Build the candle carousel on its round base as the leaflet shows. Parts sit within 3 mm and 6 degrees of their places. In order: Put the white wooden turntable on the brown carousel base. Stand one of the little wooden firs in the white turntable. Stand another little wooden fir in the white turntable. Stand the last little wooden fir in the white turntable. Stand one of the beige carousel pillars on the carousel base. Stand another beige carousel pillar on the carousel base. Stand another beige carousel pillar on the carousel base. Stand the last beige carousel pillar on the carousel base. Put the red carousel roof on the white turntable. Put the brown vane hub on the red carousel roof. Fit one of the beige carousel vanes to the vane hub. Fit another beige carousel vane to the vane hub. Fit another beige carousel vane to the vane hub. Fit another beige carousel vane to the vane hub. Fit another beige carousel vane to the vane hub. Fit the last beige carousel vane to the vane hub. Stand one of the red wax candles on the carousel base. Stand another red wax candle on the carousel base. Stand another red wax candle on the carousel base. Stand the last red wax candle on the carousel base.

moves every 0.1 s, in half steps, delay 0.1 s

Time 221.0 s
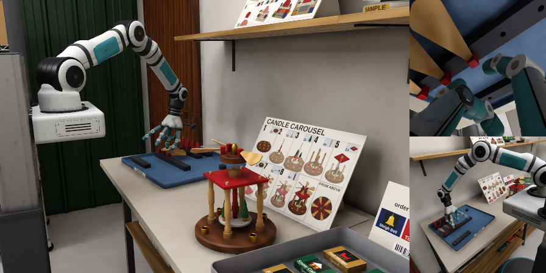C513 R455608677478597486419474448158t500528600i521494647m569594630r431595629l479493647e429483616

R499534496
R500530498t500500499
R500518498t500500498
R497506496t500500499
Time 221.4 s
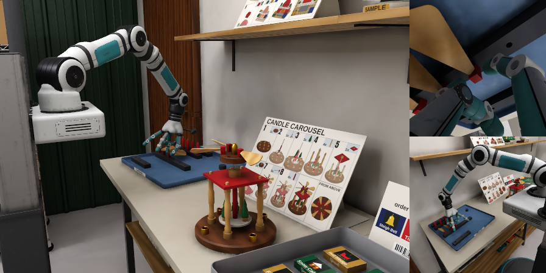C513 R455615677478597486419474448158t500528598i521494647m569594630r431595629l479493647e430488618

hold
hold
R500498498t500500499
Ri496501500l504501500
Rt500499499
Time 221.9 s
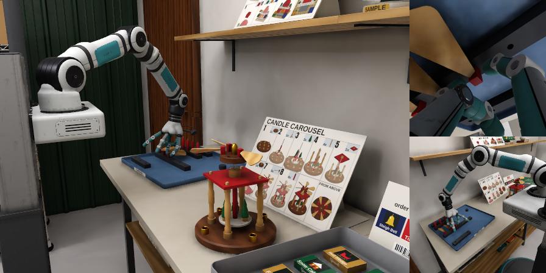C513 R455615677478597486419474448158t500527597i521494647m569594630r431595629l479493647e430488618

hold
Rt500500501i496501500l503501500
Ri496501500l504501500
Ri495501499
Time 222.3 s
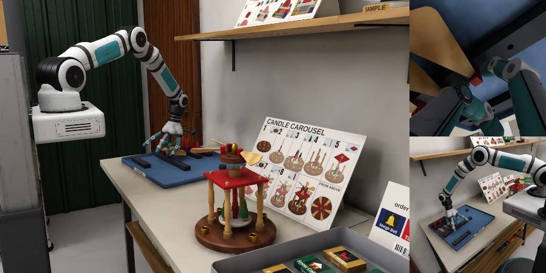C513 R455615677478597486419474448158t500527598i516495647m569594630r431595629l483494647e430488618

Rt500500499i494502498l505502499
Ri494502497l506502498
Rt500500499i494502498l506502498
Ri493502497l507502497
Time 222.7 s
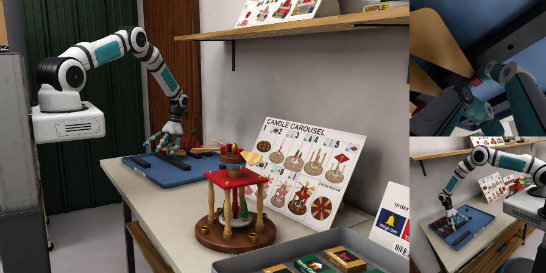C513 R455615677478597486419474448158t500527597i512497646m569594630r431595629l487496647e430488618

Rt500500501
hold
Ri494500497
R497484496t500500499
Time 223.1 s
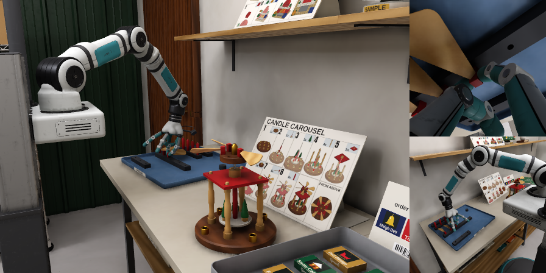C513 R455615677478597486419474448158t500527598i511497646m569594630r431595629l487497647e430488618

R499460494
R502442473498506498500
R506436439497516496500
R510438408497524494500
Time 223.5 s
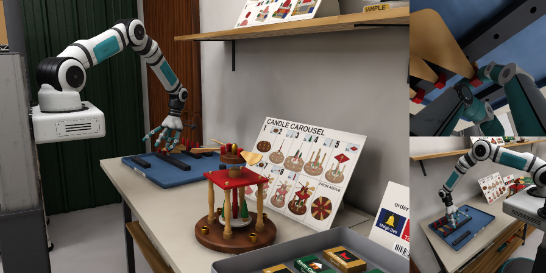C513 R455605671479597487415475453158t500527597i511497646m569594630r431595629l487497647e429477613

R513442389497530494500
R513446385495532495500
R513448383495530495500
R513448383495530495500
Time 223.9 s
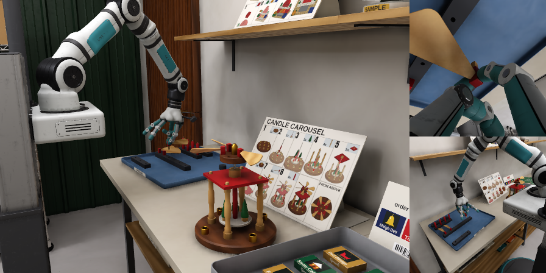C513 R459593647481598489406478474158t500527597i511497646m569594630r431595629l487497647e428457597

R513448383495532495500
R515448383495532495500
R515448383495530495500
R515448383496530497500
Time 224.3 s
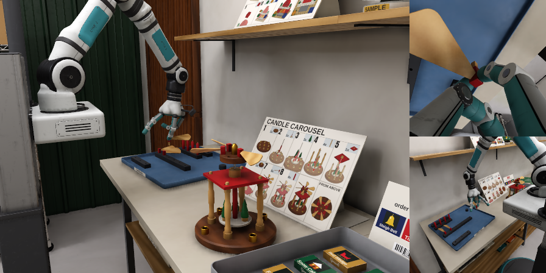C513 R462582621482598492402482498158t500527597i511497646m569594630r431595629l487497647e424444580

R515448383497532496500
R515450383497532494500
R517450383495532495500
R520452382495536495500
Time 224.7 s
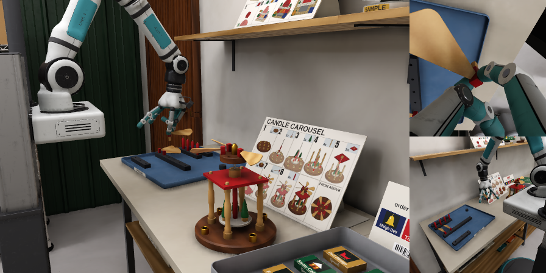C513 R465571596484599494404486522158t500527597i511497646m569594630r431595629l487497647e416435563

R526454381497540494500
R532460381497544494500
R539464382497548492500
R545468383499552492500
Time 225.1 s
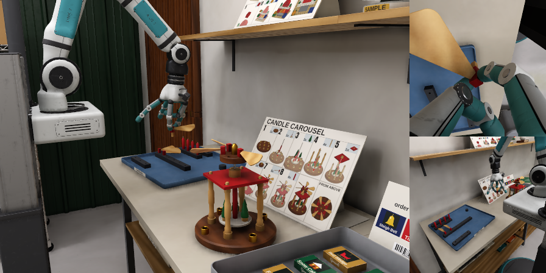C513 R472563571488599498416490553158t500527597i511497646m569594630r431595629l487497647e408431551

R549472384499558492500
R555476386501562490500
R559480387503564490500
R561482387503566492500
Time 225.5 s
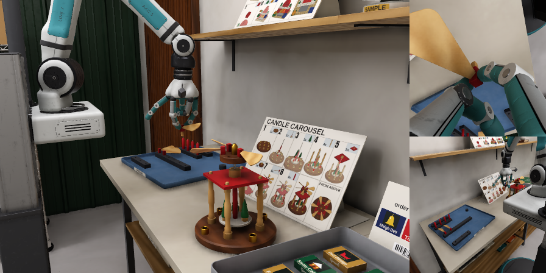C513 R483557546495600505447493585158t500527596i511497646m569594630r431595629l487497647e407430545

R563484387505566493500
R565486386507566493500
R565486386509566495500
R563484387510566497500
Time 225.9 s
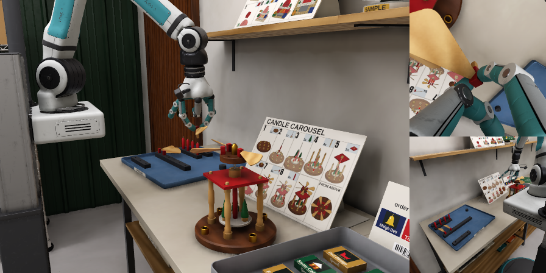C513 R497554522503599511495489599158t500527597i511497646m569594630r431595629l487497647e415433537

R562484389512568496500
R560486391512566498500
R560488391514564498500
R549506411512552498500
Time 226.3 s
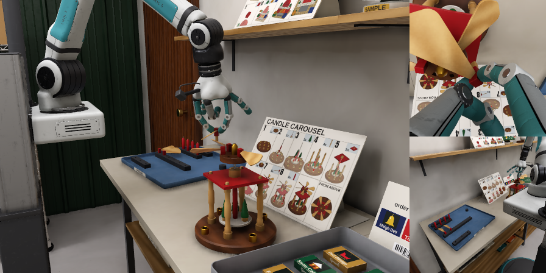C513 R511551498511598518543479588158t500527596i511497646m569594630r431595629l487497647e425439526

R529534446508532499500
R511540478502514500500
R501522494
hold
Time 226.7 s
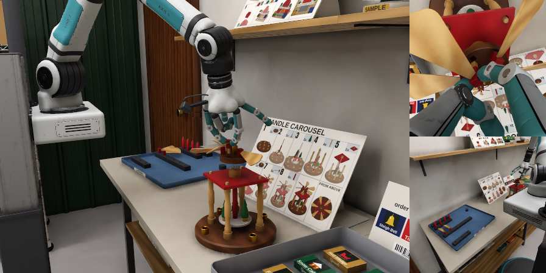C513 R515558490514597520556476579158t500527597i511497646m569594630r431595629l487497647e431443521

R496496503500500498500
hold
hold
hold
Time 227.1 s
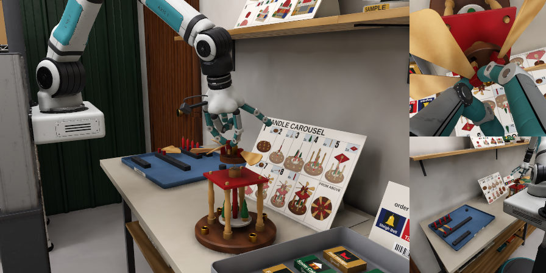C513 R515558490515597519556476579158t500527597i511497646m569594630r431595629l487497647e431443521

hold
R497498504
hold
hold
hold
